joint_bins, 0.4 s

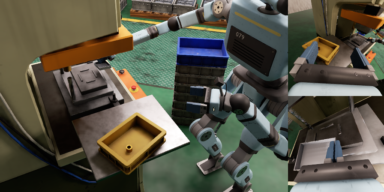R joints 17 57 -21 63 -58 17 -50, 665 -729 932, 92 5 -38, -5 -97 -23, 2. L joints 26 18 -10 119 -126 55 -17, 620 178 1255, 72 -70 -7, -70 -71 -6, 94. Torso joints 411. Camera 1164 782 1940, -37 -67 -65, -87 49 0

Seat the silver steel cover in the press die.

157 111 121 97 121 141 118 0 128 128 128 128 128 128 128 255 128
